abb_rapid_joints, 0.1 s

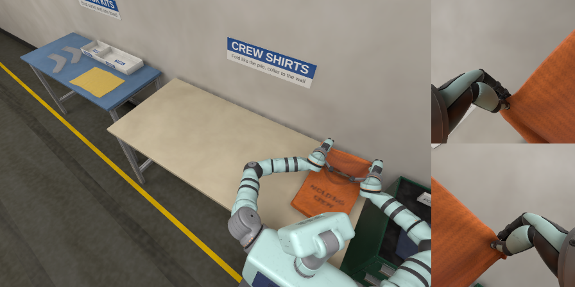R joints 88 45 -82 87 23 -71 118, 705 -108 306, 72 -1 -69, 69 -1 72, 0, tips 18 26 105, 18 41 105, 4 37 105. L joints 70 39 -54 87 16 -67 93, 706 113 305, 72 -1 -69, -69 1 -72, 0, tips 4 -28 104, 18 -37 103, 2 -43 108. Torso joints 276. Base. Camera -277 90 1317, 50 39 -77, 58 -81 -3
T_ROB_R: MoveAbsJ [87.8,44.9,-81.9,87.1,23.2,-70.7,117.7], vmax, fine, tool0;
T_ROB_R: g_MoveTo 0.2;
T_ROB_R: Set_thumb [18.3,26.2,104.7];
T_ROB_R: Set_index [17.7,40.6,105.0];
T_ROB_R: Set_middle [4.1,37.3,104.6];
T_ROB_L: MoveAbsJ [69.7,39.2,-53.6,86.9,15.5,-67.1,93.5], vmax, fine, tool0;
T_ROB_L: g_MoveTo 0.0;
T_ROB_L: Set_thumb [4.2,-27.5,104.2];
T_ROB_L: Set_index [17.5,-36.5,103.5];
T_ROB_L: Set_middle [2.4,-42.8,107.8];
Set_torso [276.2];
Set_base [0.0,0.0,0.0];

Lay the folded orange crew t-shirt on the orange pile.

T_ROB_R: MoveAbsJ [86.7,46.6,-82.2,92.9,26.0,-74.8,119.4], vmax, fine, tool0;
T_ROB_R: g_MoveTo 0.0;
T_ROB_R: Set_thumb [16.7,57.7,89.6];
T_ROB_R: Set_index [14.6,18.8,92.7];
T_ROB_R: Set_middle [4.6,28.8,99.1];
T_ROB_L: MoveAbsJ [67.5,40.7,-53.9,92.5,18.1,-71.7,94.9], vmax, fine, tool0;
T_ROB_L: g_MoveTo 0.5;
T_ROB_L: Set_thumb [16.1,-62.0,88.1];
T_ROB_L: Set_index [14.5,-19.9,94.1];
T_ROB_L: Set_middle [4.3,-27.5,98.8];
Set_base [0.2,0.1,0.0];
